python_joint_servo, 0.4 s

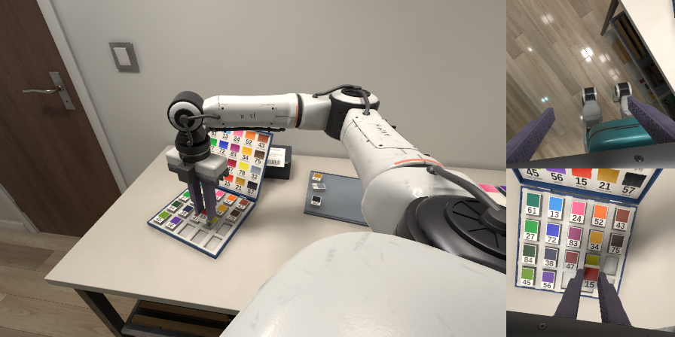R joints 89 63 -88 103 -90 92 121, 449 -335 66, -1 0 -100, -99 -14 1, 25. L joints 138 32 -91 111 -43 98 -98, 288 100 317, 0 0 -100, 0 -100 0, 128. Torso joints 293. Base. Head -55 35. Camera 120 -72 479, 47 -67 -57, -82 -57 0
right.servo_j([1.562, 1.106, -1.535, 1.794, -1.563, 1.607, 2.117])
right.gripper.move(0.025)
left.servo_j([2.413, 0.565, -1.587, 1.937, -0.747, 1.709, -1.715])
left.gripper.move(0.128)
torso.move(0.293)
base.move(0.000, 0.000, 0.000)
head.move(-0.960, 0.610)

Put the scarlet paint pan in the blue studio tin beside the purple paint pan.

right.servo_j([1.553, 0.950, -1.565, 1.673, -1.578, 1.563, 2.167])
right.gripper.move(0.019)
left.servo_j([2.415, 0.564, -1.585, 1.930, -0.743, 1.714, -1.717])
torso.move(0.291)
head.move(-0.958, 0.610)
